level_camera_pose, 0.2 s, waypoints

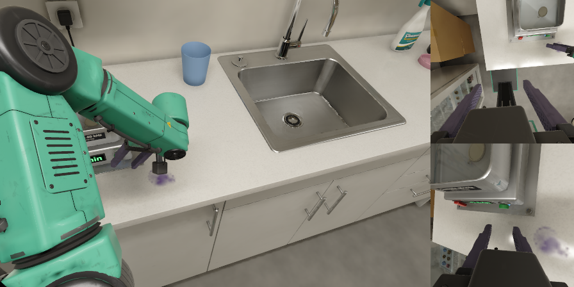R -156 608 441, -49 87 8, 84 45 30, 40. L -379 300 302, 0 100 -1, 94 0 34, 80. Camera 674, 8 75 65, 99 -11 0
R461652360451587508584545530040 L405575326500600499594500534080

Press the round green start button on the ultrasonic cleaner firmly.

R469641354451587508584545530080 L405575325500600500594500534080
